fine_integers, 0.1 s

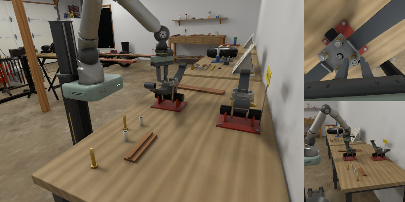R 468 59 960, -1 1 -100, -59 -81 0, 28. Base. Camera 829 -833 1216, -40 84 -37, 91 42 -3
46768,5918,95956,-29814,9748,114,2800,0,0,0

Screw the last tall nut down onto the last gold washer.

46845,5982,96056,-29865,9764,7,0,-4,15,0
